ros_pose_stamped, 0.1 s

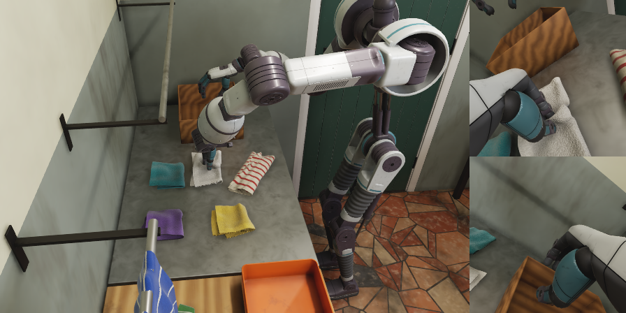R 622 -283 1027, 34 0 -94, 94 0 34, 44, tips 21 26 153, 30 90 155, 6 91 154. L 651 -40 827, 1 -4 -100, -4 100 -4, 3, tips 21 -42 154, 29 -65 155, 6 -65 155. Base. Camera 666 1351 1913, -7 -79 -60, -100 10 -1
right_pose: {position: {x: 0.6218, y: -0.2831, z: 1.0266}, orientation: {x: 0.697, y: 0.696, z: 0.121, w: 0.123}}
right_gripper: {position: 0.0441}
right_thumb: {thumb_x: 0.0215, thumb_y: 0.0259, thumb_z: 0.1534}
right_index: {index_x: 0.0297, index_y: 0.0903, index_z: 0.1546}
right_middle: {middle_x: 0.0057, middle_y: 0.0905, middle_z: 0.1541}
left_pose: {position: {x: 0.6515, y: -0.0398, z: 0.8272}, orientation: {x: -0.019, y: 1.000, z: -0.020, w: 0.005}}
left_gripper: {position: 0.0025}
left_thumb: {thumb_x: 0.0210, thumb_y: -0.0419, thumb_z: 0.1538}
left_index: {index_x: 0.0290, index_y: -0.0645, index_z: 0.1553}
left_middle: {middle_x: 0.0063, middle_y: -0.0652, middle_z: 0.1549}
base: {forward: 0.0000, left: 0.0000, turn_left: 0.000}

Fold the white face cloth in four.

right_pose: {position: {x: 0.6221, y: -0.2832, z: 1.0265}, orientation: {x: 0.697, y: 0.696, z: 0.121, w: 0.123}}
right_thumb: {thumb_x: 0.0214, thumb_y: 0.0260, thumb_z: 0.1534}
right_index: {index_x: 0.0297, index_y: 0.0910, index_z: 0.1543}
right_middle: {middle_x: 0.0055, middle_y: 0.0910, middle_z: 0.1546}
left_pose: {position: {x: 0.6514, y: -0.0398, z: 0.8320}, orientation: {x: -0.020, y: 1.000, z: -0.020, w: 0.004}}
left_gripper: {position: 0.0000}
left_thumb: {thumb_x: 0.0239, thumb_y: -0.0693, thumb_z: 0.1442}
left_index: {index_x: 0.0286, index_y: -0.0457, index_z: 0.1475}
left_middle: {middle_x: 0.0067, middle_y: -0.0565, middle_z: 0.1507}
base: {forward: 0.0001, left: 0.0000, turn_left: 0.000}
